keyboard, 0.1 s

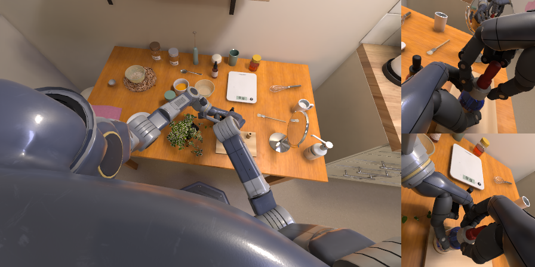R 122 662 323, 0 100 0, 49 0 87, 22, tips 8 27 123, 24 61 124, 6 67 126, -10 42 56, -22 41 51. L 125 705 324, 31 56 -77, -93 0 -37, 36, tips 16 -20 124, 24 -70 126, 6 -72 125, -10 -43 56, -22 -42 51. Base. Head 22 66. Camera 783, 0 91 41, 100 0 0

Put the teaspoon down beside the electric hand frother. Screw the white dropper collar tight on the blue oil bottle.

R> e2 x15 thumb 1 1 0 L> x15
